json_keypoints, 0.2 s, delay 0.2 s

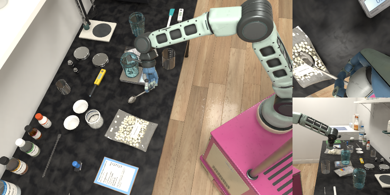R 599 473 894, -81 51 -28, 19 -21 -96, 0, tips 15 32 90, 16 43 91, 6 38 53, -9 36 47, -19 35 42. Camera 83 685 1815, 47 -18 -87, -50 -86 -9
{"arm": {"points": [696.7, 412.0, 927.0, 597.2, 475.4, 903.3, 601.0, 471.2, 884.1], "thumb": [15.2, 32.5, 90.1], "index": [16.0, 43.0, 91.4], "middle": [5.6, 38.3, 52.6], "ring": [-9.0, 36.5, 46.8], "little": [-18.6, 34.8, 42.2]}}

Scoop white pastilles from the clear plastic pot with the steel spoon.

{"arm": {"points": [666.6, 437.6, 933.7, 587.9, 526.7, 914.5, 588.8, 520.9, 895.0], "thumb": [16.0, 40.3, 85.9], "index": [18.0, 35.1, 86.5], "middle": [5.6, 37.8, 53.0], "ring": [-8.6, 36.1, 47.1], "little": [-17.9, 34.8, 42.7]}}
